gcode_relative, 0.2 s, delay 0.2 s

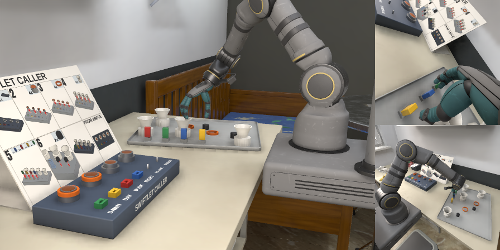R 448 -200 99, 0 0 -100, 87 50 0, 56, tips 13 5 104, 20 73 106, 5 74 105. Base. Camera 73 1064 395, 30 -92 -24, -95 -31 1

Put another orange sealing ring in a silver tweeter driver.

G91 G1 X-7.7 Y-39.9 Z-22.4 A0.0 B0.0 C0.0 S56.4
